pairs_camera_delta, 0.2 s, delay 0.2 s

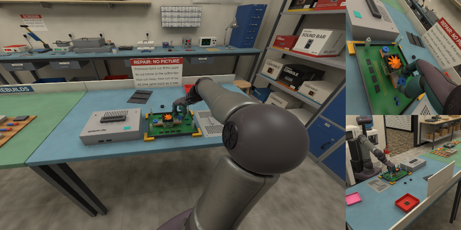R 36 10 687, 0 79 61, -71 -43 56, 17, tips 15 30 124, 23 61 125, 6 63 125, -10 43 56, -22 42 51. Base. Head -24 37. Camera 1342, 0 -80 -60

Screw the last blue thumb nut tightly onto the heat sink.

position x=+1 y=+4 z=+2 grip=-15 thumb thumb_x=+2 thumb_y=+20 thumb_z=-6 index index_x=-2 index_y=-10 index_z=-3 middle middle_x=+0 middle_y=-9 middle_z=-4 ring ring_x=+0 ring_y=+0 ring_z=+0 little little_x=+1 little_y=-1 little_z=+1 | base forward=+0 left=+0 turn_left=+0.0
